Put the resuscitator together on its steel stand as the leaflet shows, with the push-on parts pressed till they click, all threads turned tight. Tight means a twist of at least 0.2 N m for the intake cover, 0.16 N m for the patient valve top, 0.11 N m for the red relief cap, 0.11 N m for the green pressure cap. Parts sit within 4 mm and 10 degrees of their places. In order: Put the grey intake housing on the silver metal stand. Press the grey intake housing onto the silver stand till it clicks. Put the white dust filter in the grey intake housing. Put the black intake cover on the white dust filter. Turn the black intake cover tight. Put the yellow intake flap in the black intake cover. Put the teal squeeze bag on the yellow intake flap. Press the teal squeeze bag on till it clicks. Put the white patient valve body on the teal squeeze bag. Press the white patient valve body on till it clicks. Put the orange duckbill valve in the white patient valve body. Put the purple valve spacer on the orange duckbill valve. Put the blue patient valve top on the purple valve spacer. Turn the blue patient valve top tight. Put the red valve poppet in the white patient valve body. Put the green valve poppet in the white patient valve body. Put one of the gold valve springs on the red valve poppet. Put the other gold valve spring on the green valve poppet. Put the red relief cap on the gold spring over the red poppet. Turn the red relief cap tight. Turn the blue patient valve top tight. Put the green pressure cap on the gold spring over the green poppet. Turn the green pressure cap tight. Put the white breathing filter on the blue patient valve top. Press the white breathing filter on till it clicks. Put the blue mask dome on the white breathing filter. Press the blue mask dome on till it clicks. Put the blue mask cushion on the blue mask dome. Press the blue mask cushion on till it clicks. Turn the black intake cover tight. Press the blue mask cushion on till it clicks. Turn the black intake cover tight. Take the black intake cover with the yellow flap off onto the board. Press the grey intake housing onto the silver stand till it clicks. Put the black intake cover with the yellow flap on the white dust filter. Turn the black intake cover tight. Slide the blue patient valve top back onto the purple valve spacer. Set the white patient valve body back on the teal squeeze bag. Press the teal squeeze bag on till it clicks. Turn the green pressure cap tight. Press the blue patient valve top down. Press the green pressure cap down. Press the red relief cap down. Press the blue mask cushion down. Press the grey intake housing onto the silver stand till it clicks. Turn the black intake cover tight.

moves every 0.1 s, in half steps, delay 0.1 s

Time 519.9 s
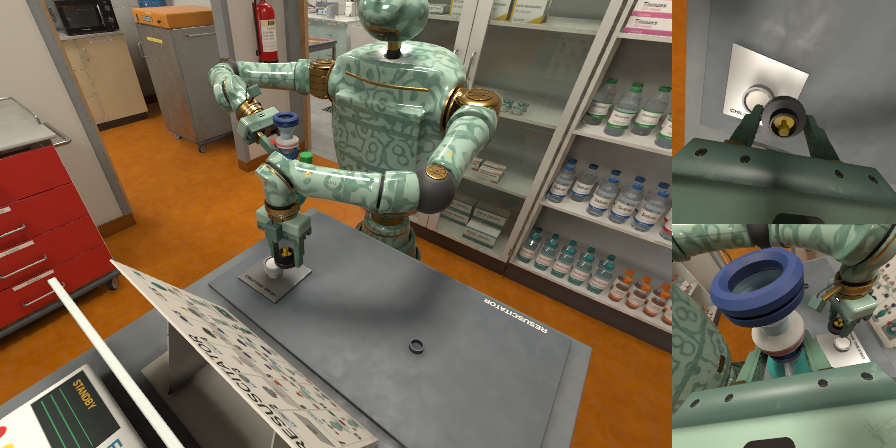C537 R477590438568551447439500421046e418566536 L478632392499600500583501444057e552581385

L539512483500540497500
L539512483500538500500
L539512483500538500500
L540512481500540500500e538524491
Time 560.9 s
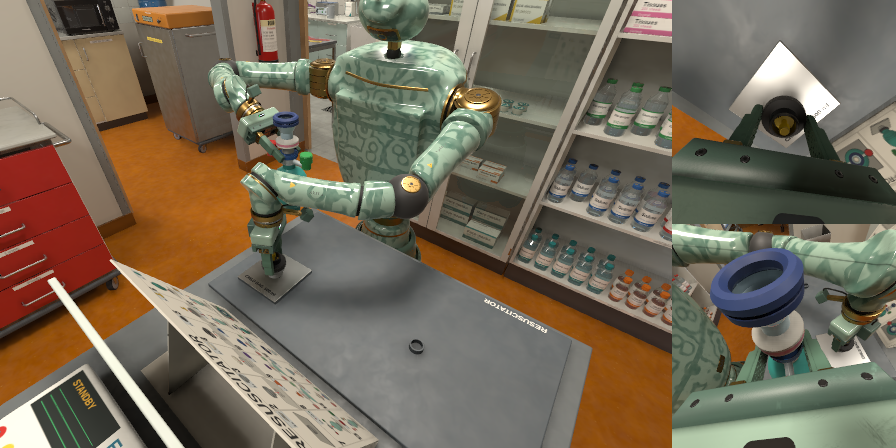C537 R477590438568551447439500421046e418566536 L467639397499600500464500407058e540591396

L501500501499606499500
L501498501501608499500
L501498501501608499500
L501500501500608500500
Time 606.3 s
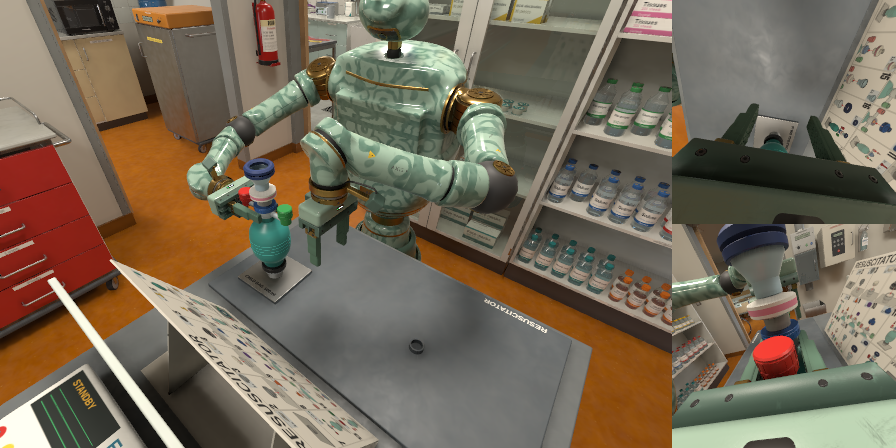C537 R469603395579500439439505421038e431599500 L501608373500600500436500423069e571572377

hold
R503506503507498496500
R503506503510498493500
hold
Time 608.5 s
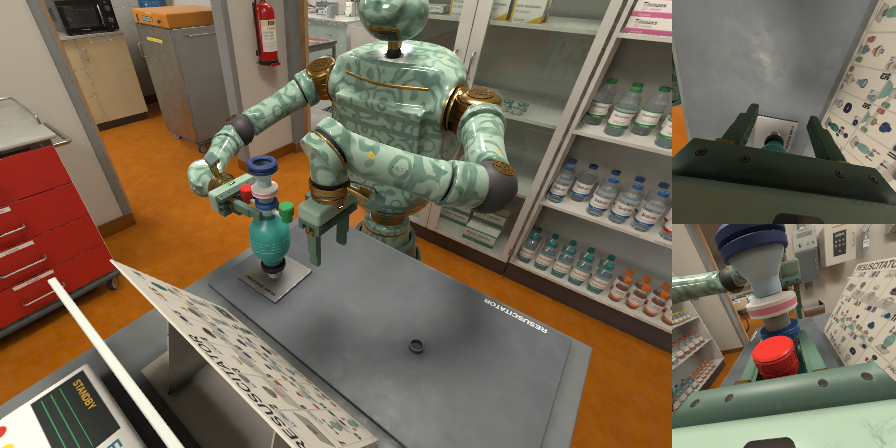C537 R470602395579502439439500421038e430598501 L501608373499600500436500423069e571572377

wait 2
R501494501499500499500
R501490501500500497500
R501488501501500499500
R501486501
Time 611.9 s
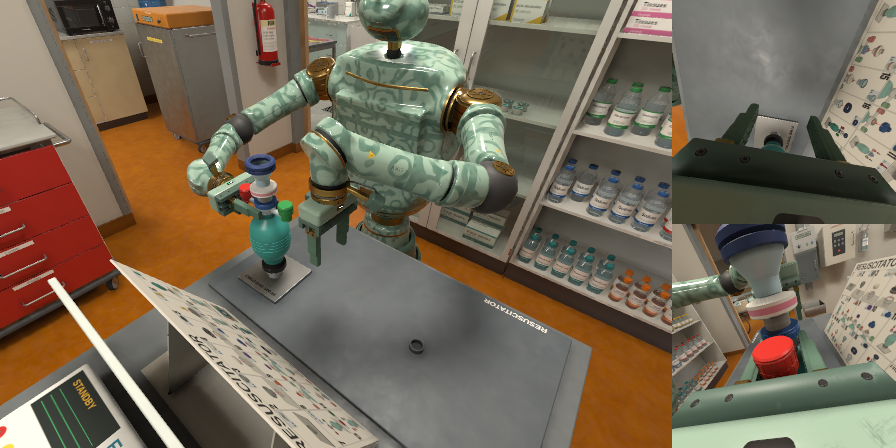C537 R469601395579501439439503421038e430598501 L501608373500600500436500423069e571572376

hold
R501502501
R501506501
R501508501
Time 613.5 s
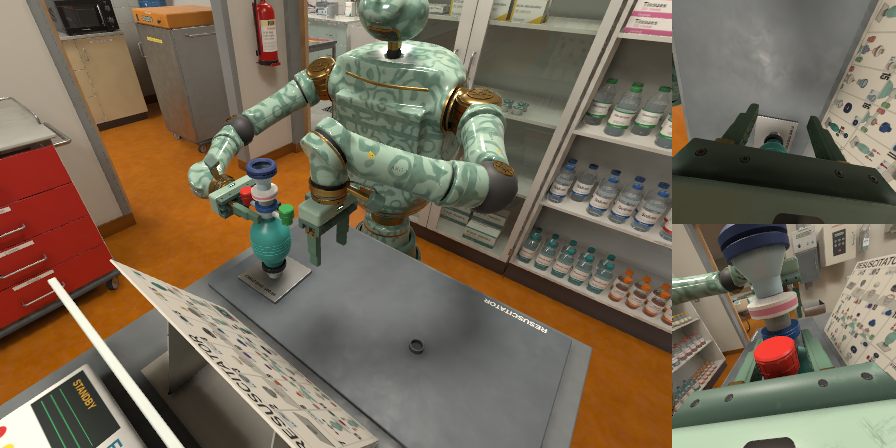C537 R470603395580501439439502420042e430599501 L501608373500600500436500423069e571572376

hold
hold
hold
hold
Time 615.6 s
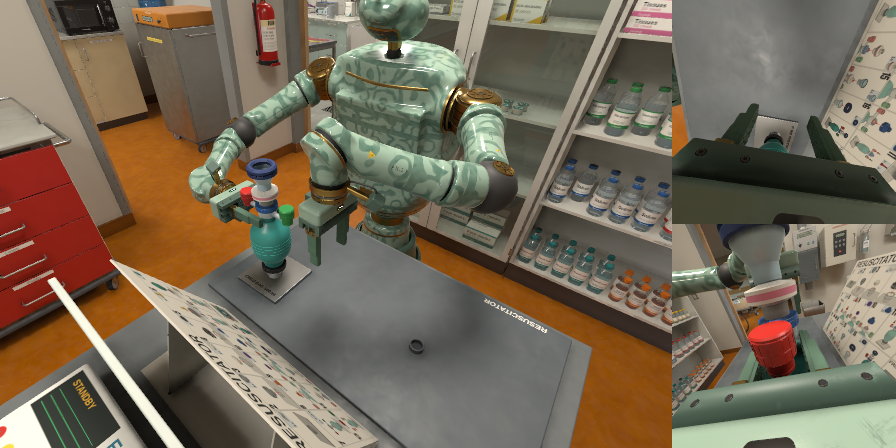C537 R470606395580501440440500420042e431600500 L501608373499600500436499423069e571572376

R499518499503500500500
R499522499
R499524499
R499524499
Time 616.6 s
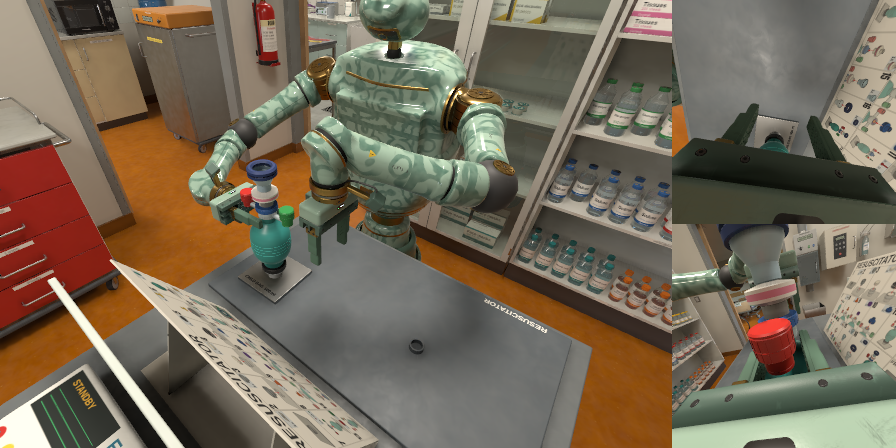C537 R469607395580499440440500420042e432601500 L501608373499600500436499423069e571572376

R500508500
R500504500
R501502501
hold
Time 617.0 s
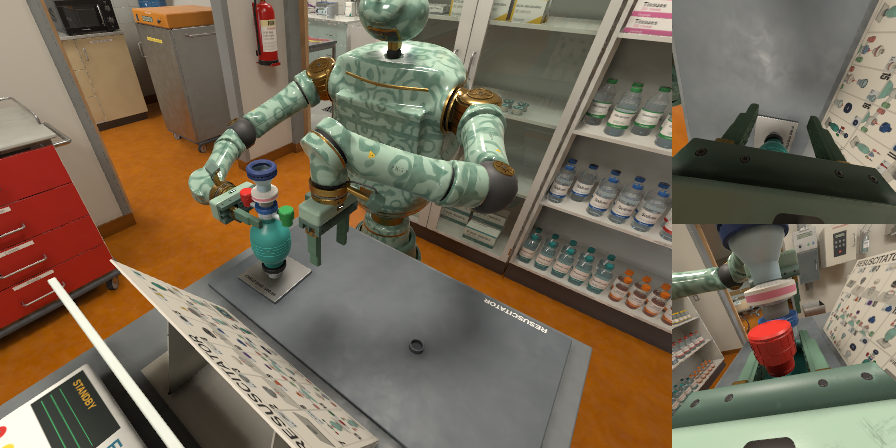C537 R469607395580501440440500420043e431601500 L501608373500600500436500423069e571572376

hold
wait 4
R501496501499500501500
R501488501
R501482501
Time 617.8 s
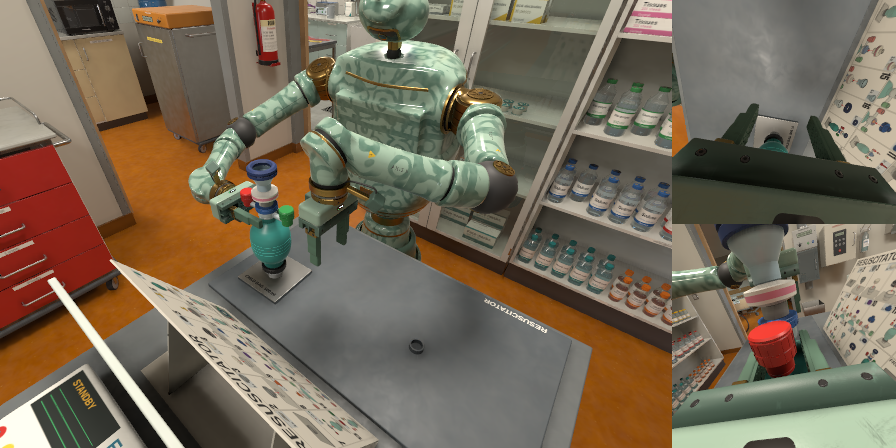C537 R469606395580501439439499420042e431600501 L501608373500600500436500423069e571572376

R501482501
hold
hold
hold
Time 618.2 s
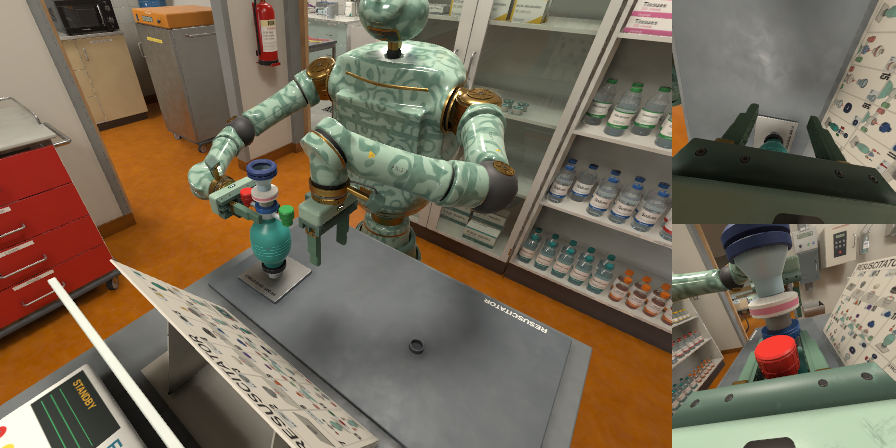C537 R469604395580501439439499420042e430599501 L501608373499600500436499423069e571572376

R501498501500500500497
R501498501500500500496
hold
R501500501500500500497
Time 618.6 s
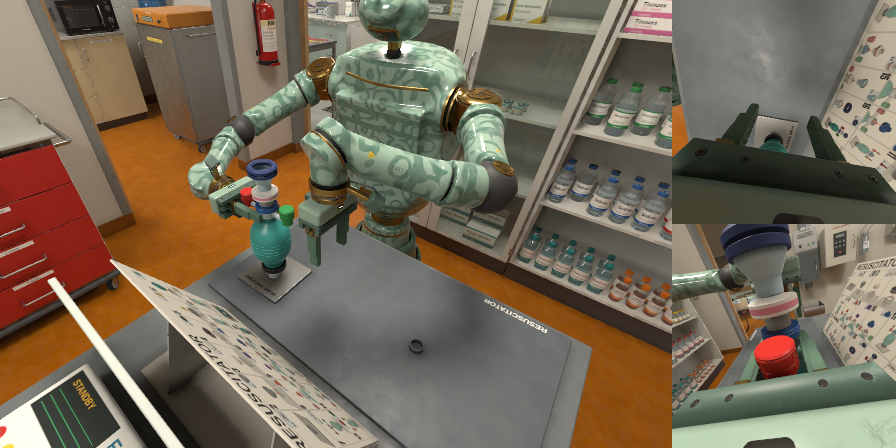C537 R469604395580501439439500420039e430599501 L501608373499600500436499423069e571572376

hold
R501500501500500500496
R500500500500500500509
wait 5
R501498501
hold
R501496501
hold
R501494501
hold
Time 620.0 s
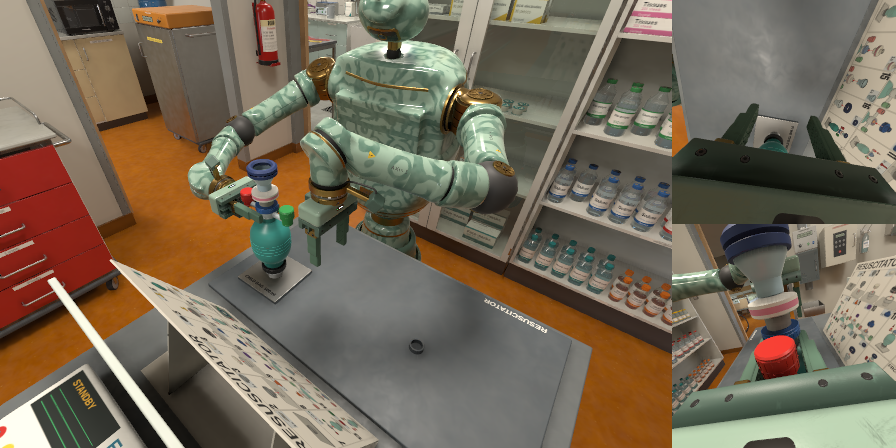C537 R470604395580502439439500420039e430599501 L501608373500600500436500423069e571572376

hold
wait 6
R501494501
R501492501
R500492500
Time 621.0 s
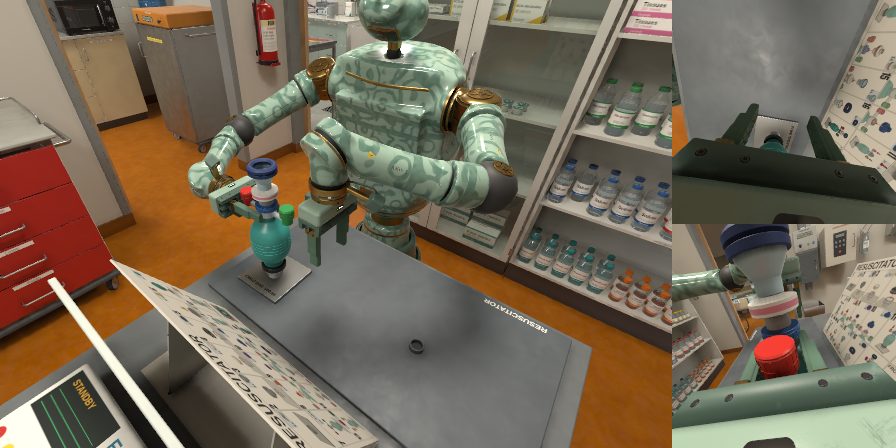C537 R470603395580501439439500420039e430599501 L501608373500600500436500423069e571572376

R501492501
R501494501
R501494501
hold
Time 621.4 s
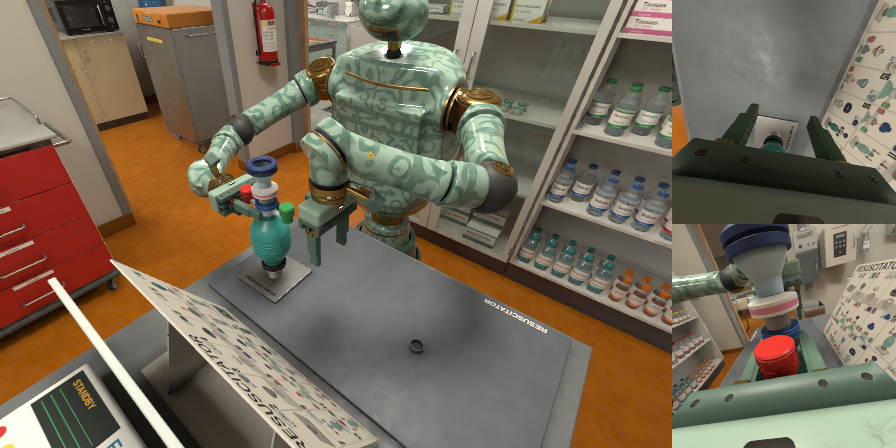C537 R470602395580502439439500420039e430598501 L501608373500600500436500423069e571572376

hold
hold
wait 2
R501498501500500500490
hold
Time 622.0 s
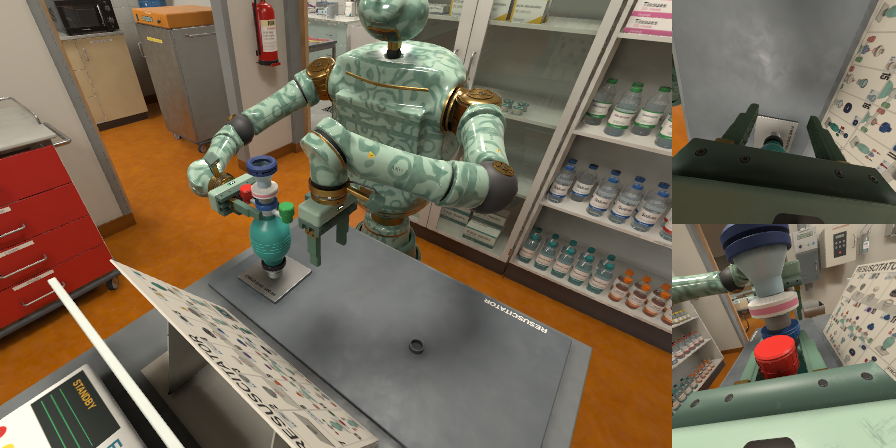C537 R470602395580502439439500420039e430598501 L501608373500600500436500423069e571572376

R501494501
R500492503
R500490503
R501488501
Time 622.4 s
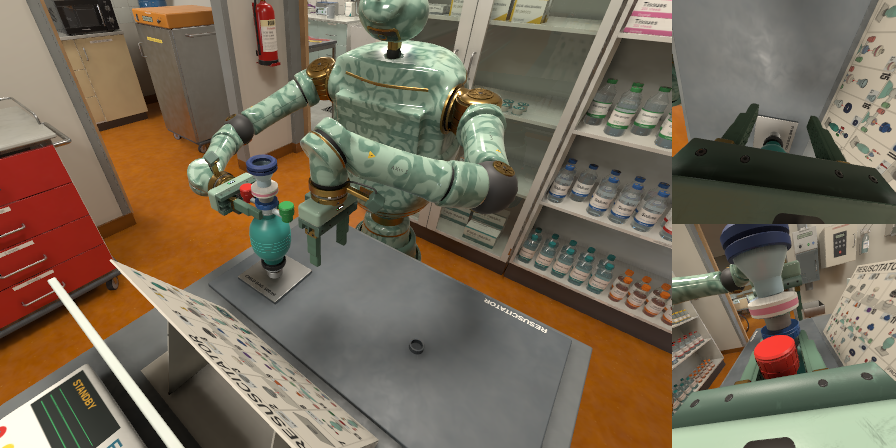C537 R470601395580502439439500420038e430598501 L501608373500600500436500423069e571572376

R501486501
R501486501
R501484501
R501484501
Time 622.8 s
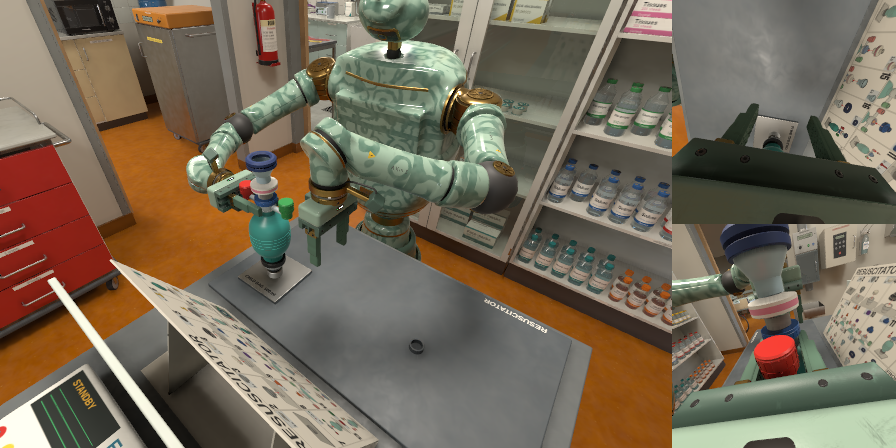C537 R469599395579502439439500420038e429597501 L501608373500600500436500423069e571572376

hold
hold
hold
R501496501
hold
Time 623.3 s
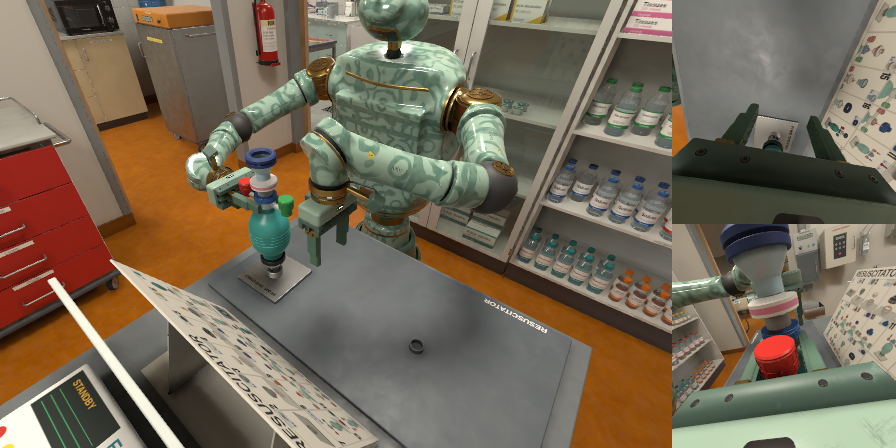C537 R470598395580502439439500420038e429596501 L501608373500600500436500423069e571572376

hold
hold
R497502497503500497500
R495504491506500495500
R492504488507500493500
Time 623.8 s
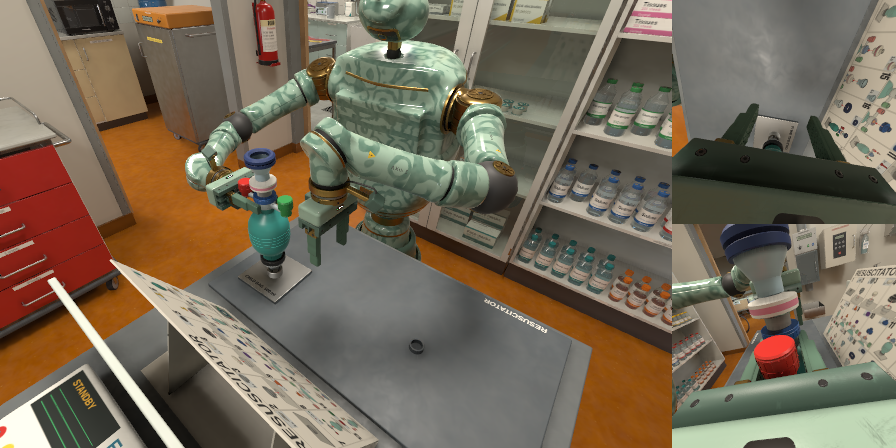C537 R469598394580502440440502420038e429596500 L501608373500600500436500423069e571572376

R492502488507500493500
R495502494
R499502499501500499500
R500502500
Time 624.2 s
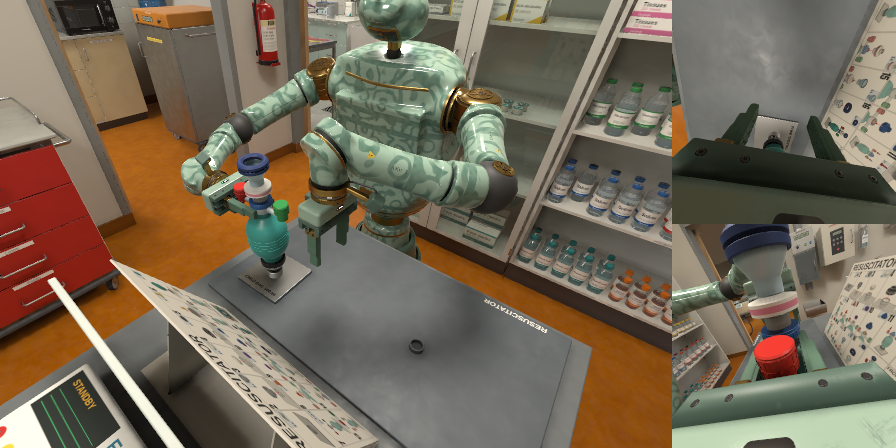C537 R467599393580501440440507421038e430596498 L501608373500600500436500423069e571572376

R500500500
R499498499
hold
R501498501
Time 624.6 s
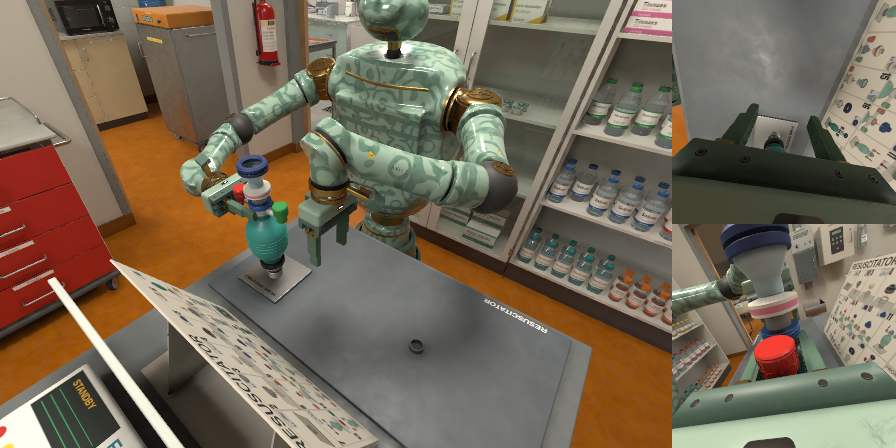C537 R467600392580501440440508421038e430596498 L501608373500600500436500423069e571572376

R503498503497500500500
R505500506496500501500
R505500509494500503500
R508500512493500504500
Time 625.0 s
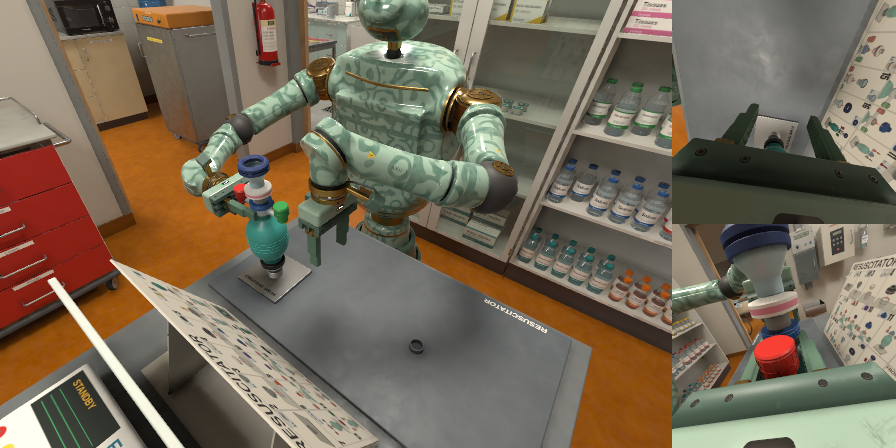C537 R468600393580501440440505420038e430597499 L501608373500600500436500423069e571572376

R508500512493500504500
R510500510493500504500
R507500507
R504498504497500503500
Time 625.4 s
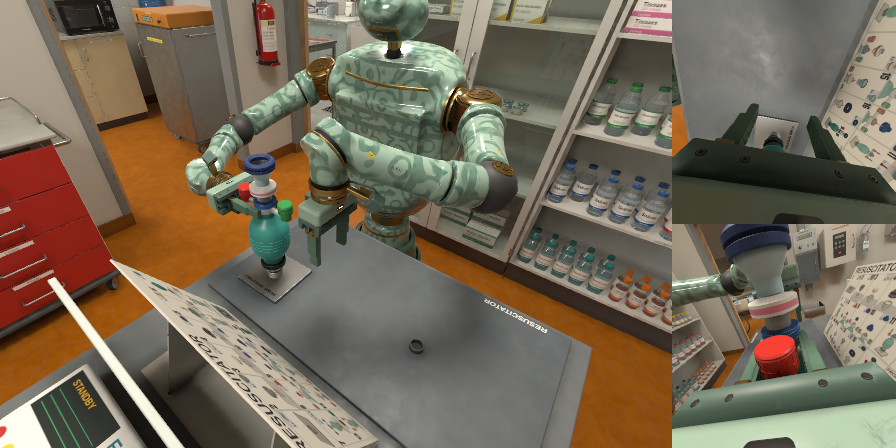C537 R469601395580501440440500420038e430598501 L501608373500600500436500423069e571572376

R503498503
hold
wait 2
R501504501
R501510501
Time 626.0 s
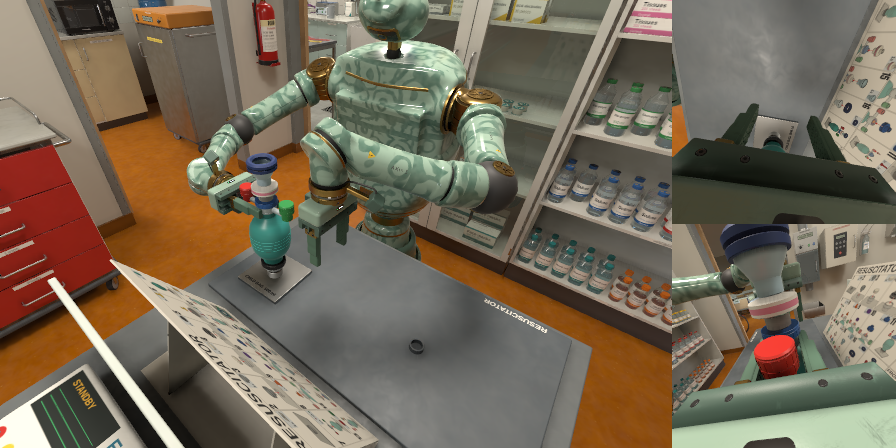C537 R470601395580502440440499420038e430598501 L501608373500600500436500423069e571572376

R500512500
R500508500
R501504501
hold
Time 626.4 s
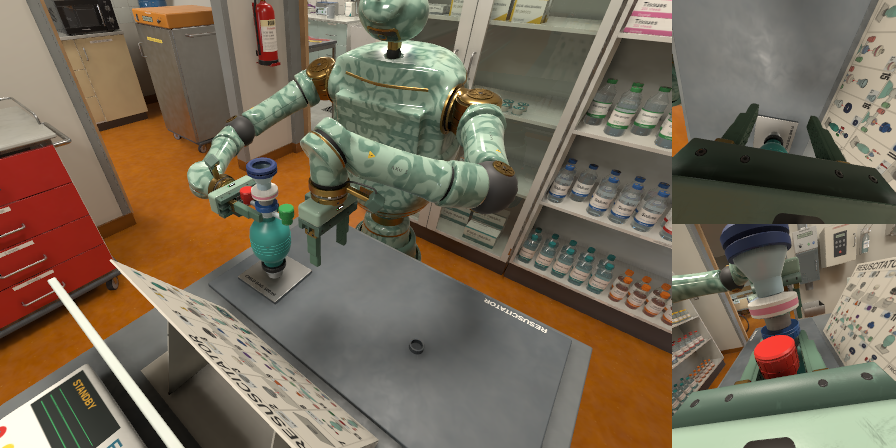C537 R470603395580502440440500420038e430599501 L501608373500600500436500423069e571572376

hold
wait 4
L495488510504494504473
L488474519508486509500
L482462528511480514500
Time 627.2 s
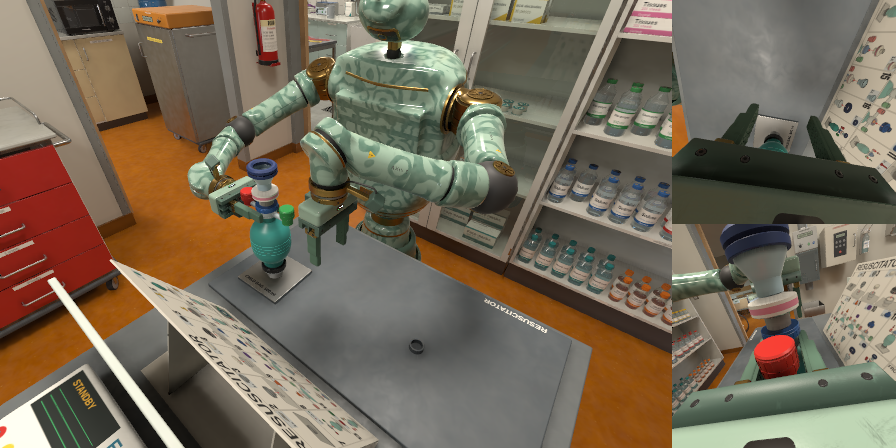C537 R470603395580501440440499420038e430599501 L500606374498600502439500421051e571571376

L478458532512476519500
L476456533512474522500e507498499
L475456532511474520500
L472458532509474521500
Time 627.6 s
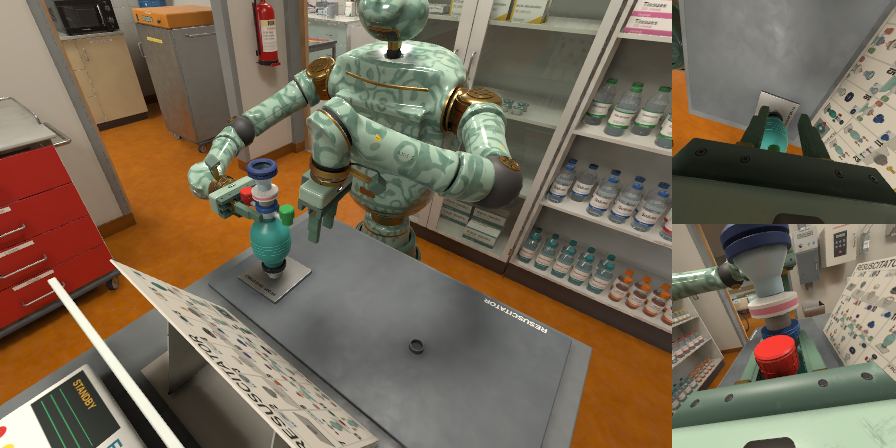C537 R470603395580501440440499420038e431599501 L495598380484598509453500412042e572570376

L465462530509474521500
L458470526508474523500
L454480521507478519500
L460492516504486513500
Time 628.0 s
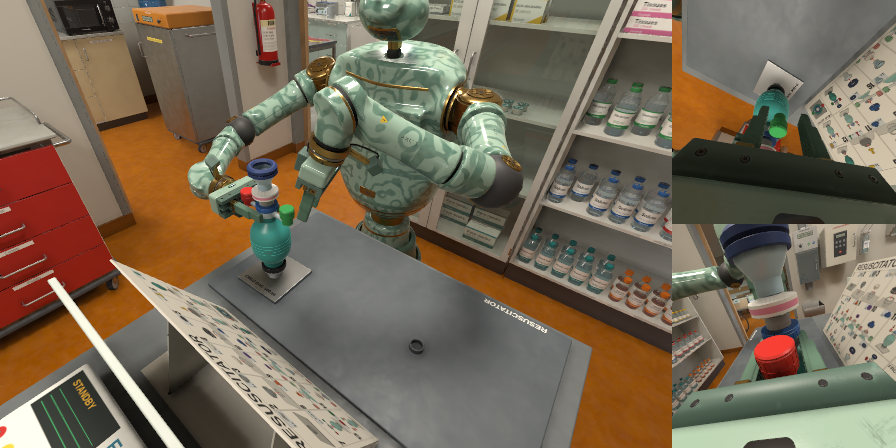C537 R470603395580502440440499420038e431599501 L487591386467594510471500404042e571570376

L471498511
L486500505
hold
hold
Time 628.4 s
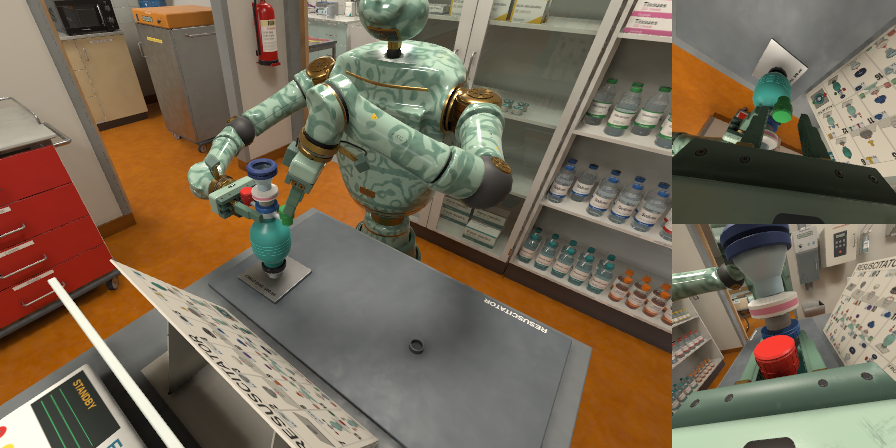C537 R470603395580501440440499420038e431599501 L482590388463593510475500403042e568570377

hold
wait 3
L500500503501494507496
L497502503502486514500
L497504503502484520500
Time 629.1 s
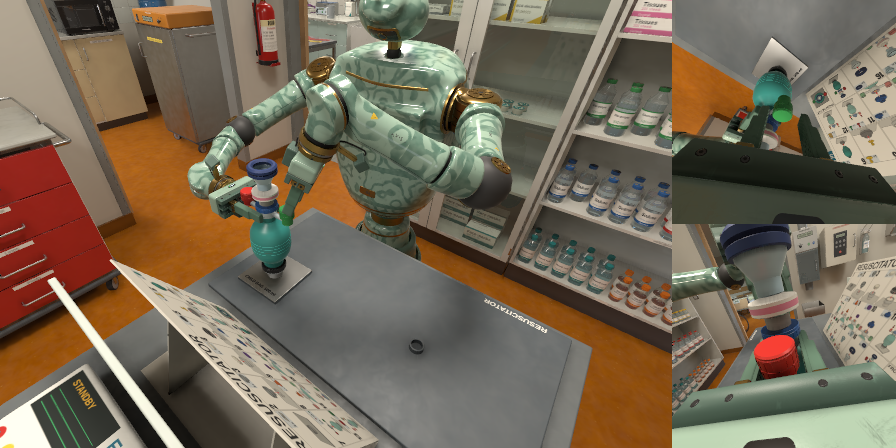C537 R470603395580501440440499420038e431599501 L482591388460591509478500403038e570572377

L497506506502482520500
L497510506504476513500
L494512503501470504500
L491514503500468500500e493506501
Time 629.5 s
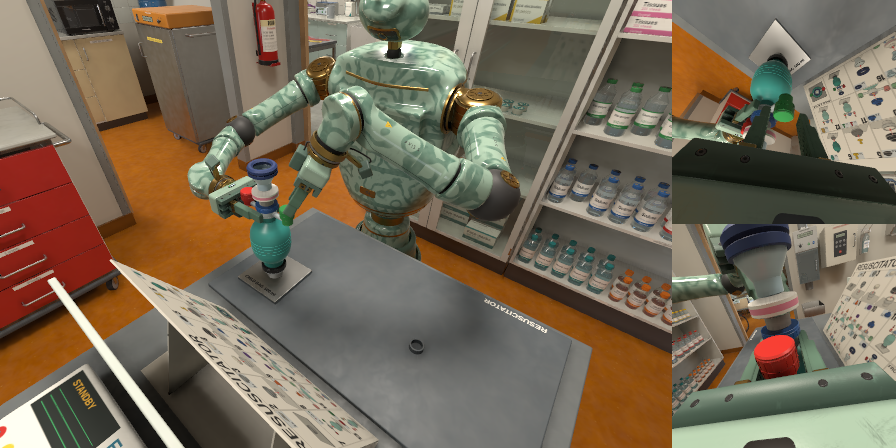C537 R470603395580502440440499420038e431599501 L481592389449586504493501400038e574576376

L490514504500466500500
L493514501500466500500
L496508498499468501500
L499504501500480500500
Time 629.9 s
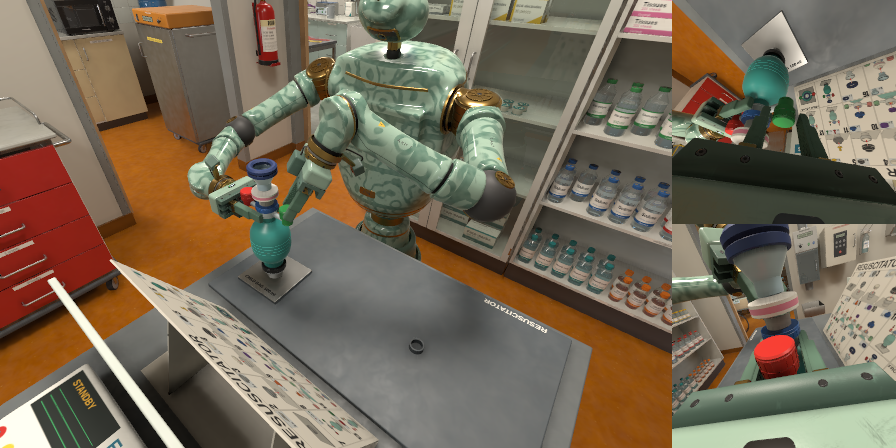C537 R470603395580501440440499420038e430599501 L479596389450586492517500402038e572576377

hold
L501498501500500500500
hold
hold
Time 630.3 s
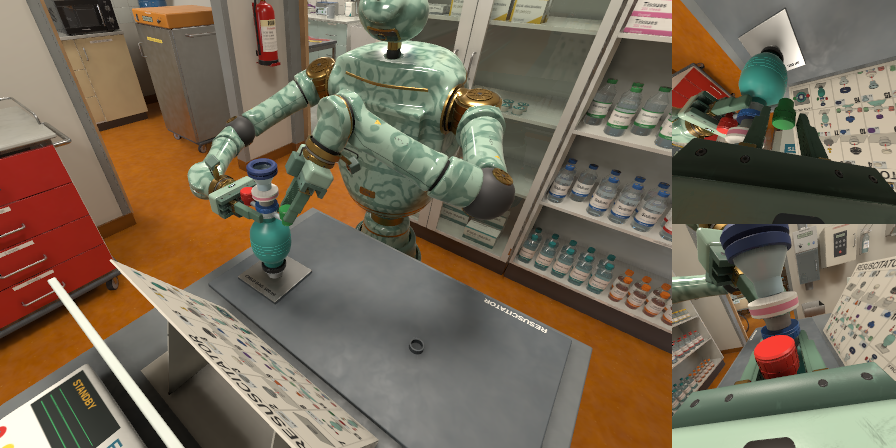C537 R470603395580501440440499420038e430599501 L479596389451586489523501403038e571576377

hold
hold
L501500501500500500497
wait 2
L500498500500500500497
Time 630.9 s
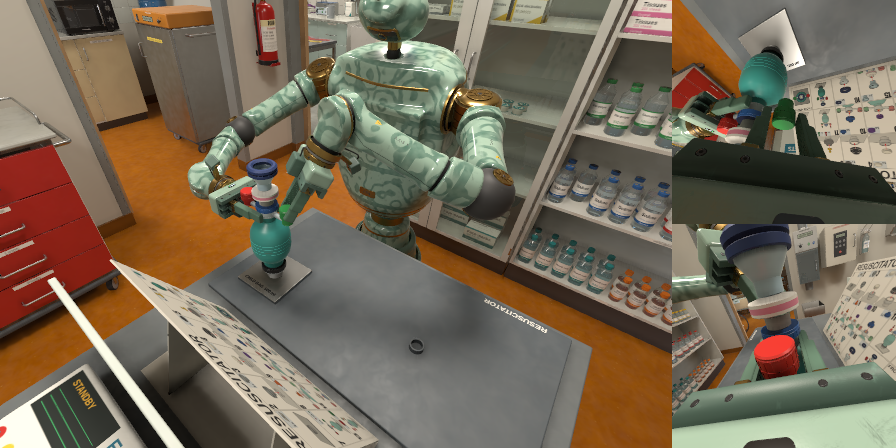C537 R470603395580501440440499420038e430599501 L479596389451586489523501403035e571576377

hold
L501498501500500500497
hold
L501498501500500500497
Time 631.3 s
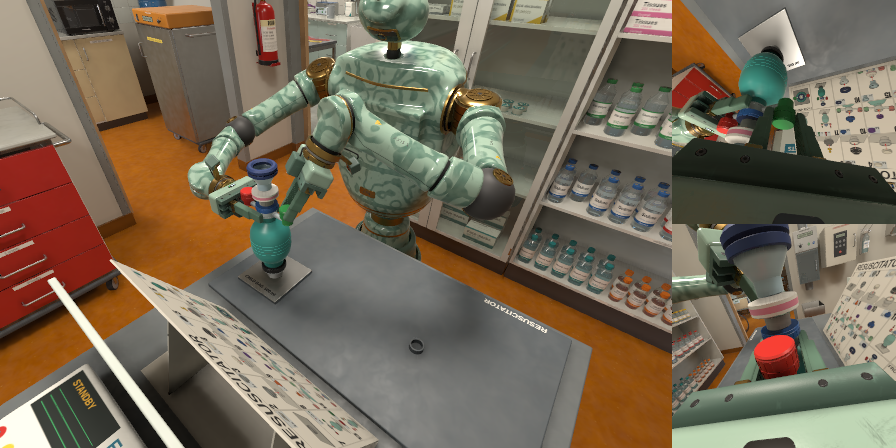C537 R470603395580502440440499420038e430599501 L479596389451586489523501403030e571576377

hold
hold
hold
hold
L501498501500516500500
